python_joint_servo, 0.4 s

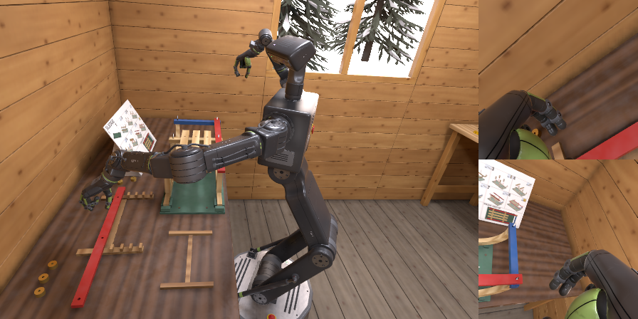R joints 83 77 -27 114 84 -115 38, 360 -403 479, 0 0 -100, 98 -18 0, 34, tips 15 22 125, 24 71 126, 6 72 126, -10 40 66, -22 39 60. L joints 90 62 -108 80 59 -49 62, 581 462 147, 1 0 -100, -89 -46 0, 36, tips 15 -22 125, 23 -73 126, 7 -72 126, -10 -40 66, -21 -39 59. Torso joints 459. Base. Camera -121 1096 831, 26 -84 -48, -94 -33 7
right.servo_j([1.446, 1.346, -0.478, 1.993, 1.465, -1.999, 0.662])
right.gripper.move(0.034)
right.move_thumb(0.015, 0.022, 0.125)
right.move_index(0.024, 0.071, 0.126)
right.move_middle(0.006, 0.072, 0.126)
right.move_ring(-0.010, 0.040, 0.066)
right.move_little(-0.022, 0.039, 0.060)
left.servo_j([1.569, 1.084, -1.884, 1.391, 1.035, -0.851, 1.079])
left.gripper.move(0.036)
left.move_thumb(0.015, -0.022, 0.125)
left.move_index(0.023, -0.073, 0.126)
left.move_middle(0.007, -0.072, 0.126)
left.move_ring(-0.010, -0.040, 0.066)
left.move_little(-0.021, -0.039, 0.059)
torso.move(0.459)
base.move(0.000, 0.000, 0.000)

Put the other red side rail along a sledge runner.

right.servo_j([1.447, 1.345, -0.478, 1.993, 1.465, -2.000, 0.662])
right.gripper.move(0.035)
right.move_index(0.024, 0.072, 0.126)
right.move_middle(0.006, 0.071, 0.126)
right.move_little(-0.021, 0.039, 0.059)
left.servo_j([1.404, 1.015, -1.884, 1.287, 0.939, -0.719, 1.182])
left.move_thumb(0.015, -0.023, 0.125)
left.move_ring(-0.010, -0.040, 0.065)
